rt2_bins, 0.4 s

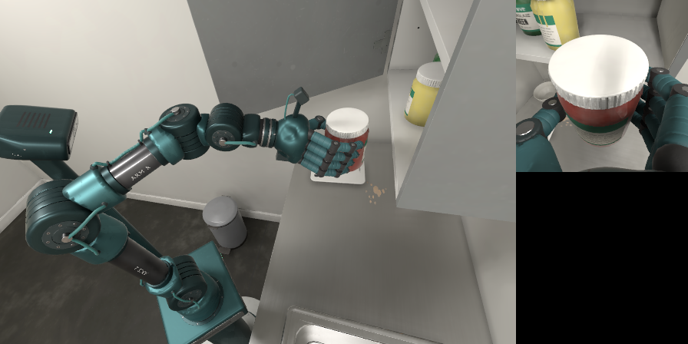R 512 -142 492, 82 -48 -31, -51 -86 0, 74, tips 0 -48 144, 35 41 147, 12 44 147, -12 44 147, -35 43 147. Camera 212 -442 875, 22 65 -73, 86 -48 -17

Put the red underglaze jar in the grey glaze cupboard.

0 124 117 151 127 128 125 135 128 128 128 128 128 128 128 128 128 128 128 128 128 128 128
